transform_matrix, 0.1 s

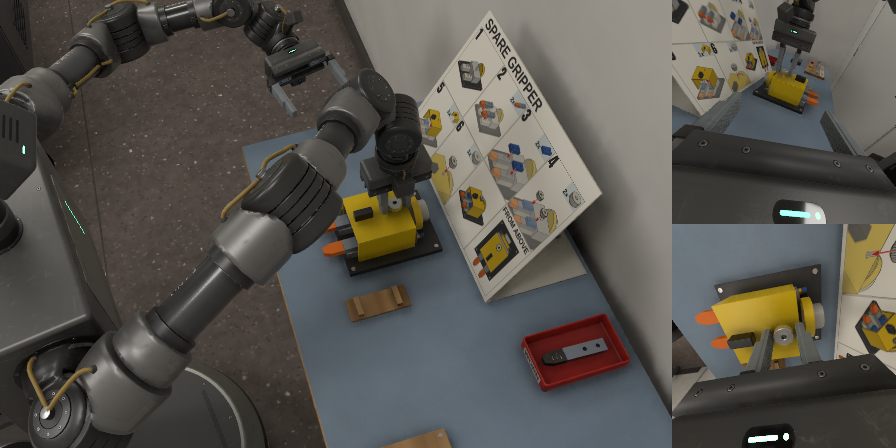R 636 -38 92, 0 0 -100, 99 -11 0, 32. L 612 224 122, 10 -99 -12, -99 -10 5, 110. Base. Camera 263 -701 1190, 20 51 -84, 90 -43 -5
right matrix: 0.106 0.994 0.000 0.636 0.994 -0.106 -0.002 -0.038 -0.002 0.000 -1.000 0.092; gripper: 0.032
left matrix: 0.059 -0.994 0.096 0.612 -0.116 -0.103 -0.988 0.224 0.992 0.047 -0.121 0.122; gripper: 0.110
base: 0.000 0.000 0.000

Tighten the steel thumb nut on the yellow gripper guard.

right matrix: -0.299 0.954 0.001 0.636 0.954 0.299 -0.002 -0.038 -0.002 0.000 -1.000 0.092; gripper: 0.000
left matrix: 0.058 -0.994 0.097 0.612 -0.116 -0.103 -0.988 0.224 0.992 0.046 -0.121 0.122
